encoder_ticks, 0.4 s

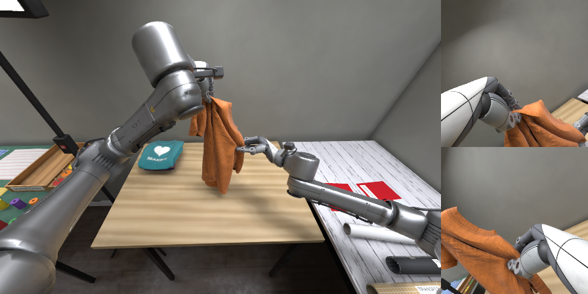R joints 32 58 -53 118 -3 -15 145, 612 -89 269, 11 96 -24, 99 -11 0, 0, tips 18 45 133, 25 61 135, 6 59 135, -11 58 131. L joints 68 26 -34 128 28 -112 66, 611 20 473, 36 -18 -92, -92 10 -38, 0, tips 18 -45 133, 24 -60 136, 6 -58 135, -11 -53 132. Torso joints 748. Base. Camera 141 -4 676, 76 -2 -65, -3 -100 0
2409,2708,1443,3386,2009,1880,3701,0,18,45,133,25,61,135,6,59,135,-11,58,131,2816,2341,1665,3502,2366,775,2797,0,18,-45,133,24,-60,136,6,-58,135,-11,-53,132,748,0,0,2048

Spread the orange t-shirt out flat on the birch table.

2406,2714,1446,3387,2012,1885,3701,16,15,35,134,25,67,135,6,67,136,-11,67,131,2816,2341,1665,3502,2366,775,2797,0,20,-63,125,22,-47,131,6,-53,132,-11,-54,132,748,0,0,2048
